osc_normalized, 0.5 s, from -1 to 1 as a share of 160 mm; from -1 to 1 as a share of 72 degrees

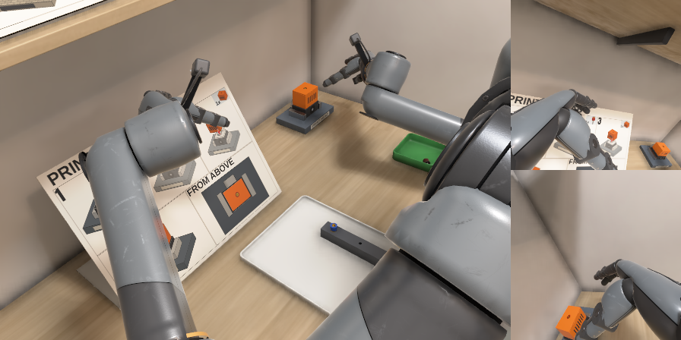R 563 -384 164, 83 0 -56, 0 -100 0, 94, tips 17 -9 123, 29 102 125, 6 102 125, -13 40 66. L 557 106 308, 16 -81 -56, -99 -16 -5, 96, tips 17 13 122, 29 -106 123, 6 -107 125, -18 -107 121. Base. Camera 56 504 684, 53 -57 -63, -77 -63 -7

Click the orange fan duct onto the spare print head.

done
